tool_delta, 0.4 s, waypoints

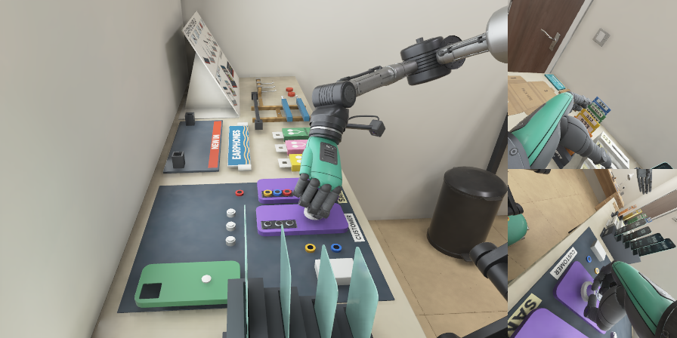R 98 412 537, -35 94 -3, 6 -1 -100, 1, tips 17 34 104, 19 56 104, 6 43 74, -10 40 65, -21 39 59. L 199 190 -52, -79 24 57, 59 3 81, 96, tips 15 12 123, 21 -106 124, 4 -106 125, -13 -107 122, -28 -104 102. Base. Camera 431, -1 51 86, 100 1 0

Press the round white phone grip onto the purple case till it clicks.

R508499519500501500499t501504501i500501503m500500494r500500495l501501496 L500500501500500500500 B500500500
